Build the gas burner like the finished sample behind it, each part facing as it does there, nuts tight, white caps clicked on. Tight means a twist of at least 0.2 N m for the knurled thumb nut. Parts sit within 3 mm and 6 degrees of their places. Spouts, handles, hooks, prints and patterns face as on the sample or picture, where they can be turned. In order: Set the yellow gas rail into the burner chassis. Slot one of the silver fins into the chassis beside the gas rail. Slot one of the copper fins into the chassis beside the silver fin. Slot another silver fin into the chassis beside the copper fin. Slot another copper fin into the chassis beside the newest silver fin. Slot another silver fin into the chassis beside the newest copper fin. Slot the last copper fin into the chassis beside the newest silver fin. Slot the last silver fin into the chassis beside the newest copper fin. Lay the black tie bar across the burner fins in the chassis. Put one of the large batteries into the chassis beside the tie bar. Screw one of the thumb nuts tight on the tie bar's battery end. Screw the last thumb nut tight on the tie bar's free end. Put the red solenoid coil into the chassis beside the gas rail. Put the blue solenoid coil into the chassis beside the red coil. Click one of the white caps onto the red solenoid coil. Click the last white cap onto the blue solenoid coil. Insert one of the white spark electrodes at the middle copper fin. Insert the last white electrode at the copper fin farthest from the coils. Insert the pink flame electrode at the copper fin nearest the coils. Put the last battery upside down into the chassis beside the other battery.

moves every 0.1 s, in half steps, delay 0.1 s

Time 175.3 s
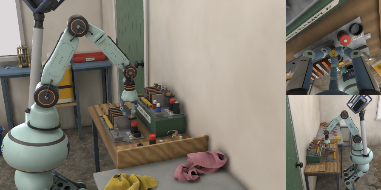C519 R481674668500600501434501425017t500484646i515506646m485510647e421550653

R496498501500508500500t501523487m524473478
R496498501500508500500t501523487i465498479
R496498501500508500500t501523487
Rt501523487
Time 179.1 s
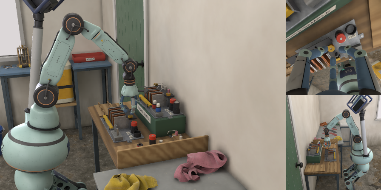C519 R482665665501600501441501419034t500475647i521513646m478512647e416548651

R524494443500430500500
R522498444500428500500
R522502444500426500500
R524506443500426500500
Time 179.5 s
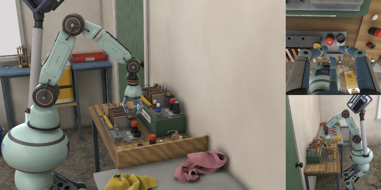C519 R487663653500600501489501401034t500475647i522512646m478512646e418548648

R524508443500428500500
R524510443500428500500
R524510443500426498500
R523512441500426498500
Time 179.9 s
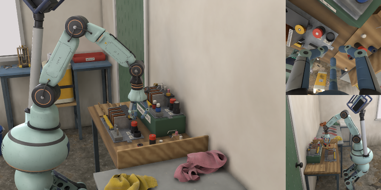C519 R492664640499600501543501410034t500475647i522512646m478512646e423551645

R524510443500426500500
R524512443500426500500
R524512443500426498500
R522512444500426498500
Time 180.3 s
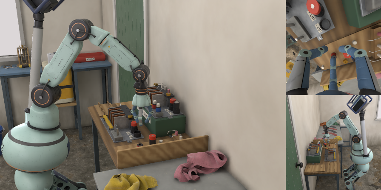C519 R498667627500600501585501447034t500475647i522512646m478512646e429554640

R522514444498428500500
R524516443498428500500
R524518443500426500500
R522522444500426500500
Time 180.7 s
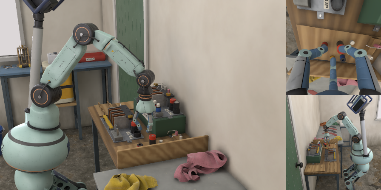C519 R503670614499600500600501500034t500475647i522512646m478512646e435558635

R524526443500428498500
R522530446500430498500
R519534450500436500500
R517538459500448500500
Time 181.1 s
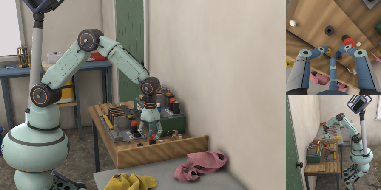C519 R508675602500600500585500552034t500475647i522512646m478512646e441565628

R512542473500464498500
R506542482500478498500
R503528493498490498500
R502514498
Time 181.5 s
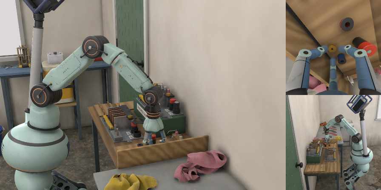C519 R511684595500600500567500575034t500475647i522512646m478512646e446571624

R500504500500500500500
R500502500
hold
hold
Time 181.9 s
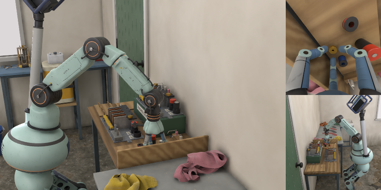C519 R511686595500600500565500576034t500475647i522512646m478512646e447572624

R500506500
R500512498
R502516498
R502516500
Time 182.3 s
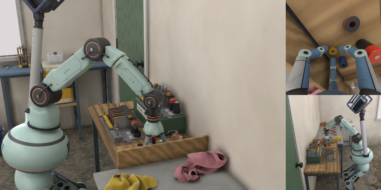C519 R511688595500600500566500576034t500475647i522512646m478512646e448573623

R500512500
R498508500
hold
hold
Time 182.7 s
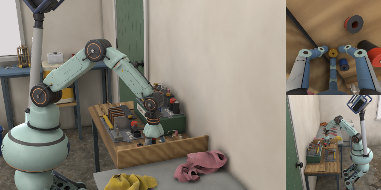C519 R511690595500600500566500575034t500475647i522512646m478512646e449574623

hold
Rt500505500i496498500m504499500
hold
Rt500505500m504498500
Rt500505500i496498500m503498500
Rt500505500i496498500m503498500
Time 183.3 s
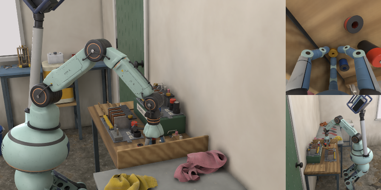C519 R511690595500600500566500575026t500480647i518511646m481511646e449574623

Rt500501500i496498500m504498500
Rt500502499i498498499m502498499
Rt500506497i494496497m506496497
Rt500508497i492495496m508495496
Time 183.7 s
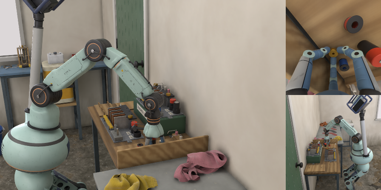C519 R511690595500600500566500575021t500482647i516509647m483510646e449574623

Rt500508497
Rt500507497
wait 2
R500480502
R498460509500496500500
R488448529500488500500
R479442552500482500500
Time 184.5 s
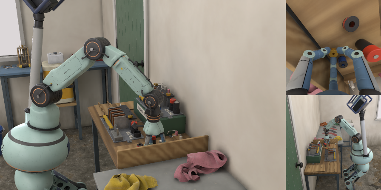C519 R511686596500600500565500576020t500483647i516509646m483510646e447572624

R470444577500472500500
R463452597500464500500
R459460608500460500500
R458466612500458502500
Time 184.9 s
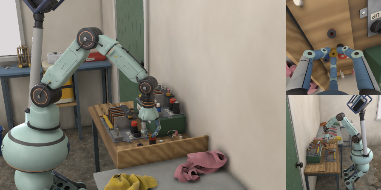C519 R504674612501600499548500588020t500483647i516509646m483510646e437561634

R457470615502456502500
R457476615502456502500
R455478615502456502500
R455480615500456500500
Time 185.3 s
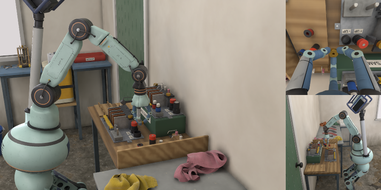C519 R495668637501600500517500599020t500483647i516509646m483510646e426552644

R457484617500456500500
R455486619502456502500
R455486617502458502500
R455488619502456502500
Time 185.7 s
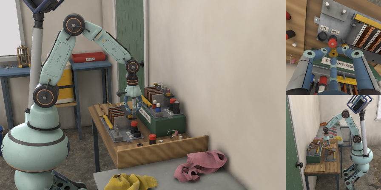C519 R485664662501600499483501599020t500483647i516510646m483510646e417548651

R457490617502456500500
R457494617502456500500
R457498615500458502500
R458502614500458502500
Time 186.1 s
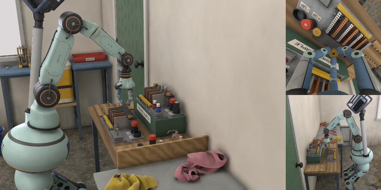C519 R475661688502600500451501587020t500483647i516510646m483510646e412547656

R462510601502462502500
R468518585502468500500
R479528560502478500500
R488530536502488502500
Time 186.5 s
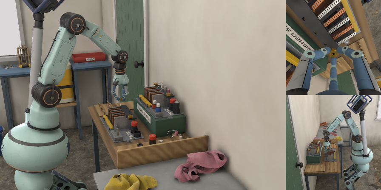C519 R466663710502600500429501570020t500483647i516510646m483510646e413549664

R495524515502494502500
R498514502
R500506498500500500500
hold
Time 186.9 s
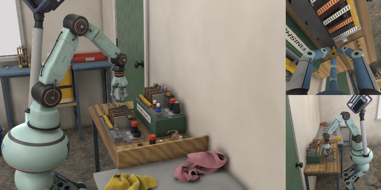C519 R465668715501600501424500566020t500483647i516510646m483510646e416551667

R500502500
hold
hold
hold
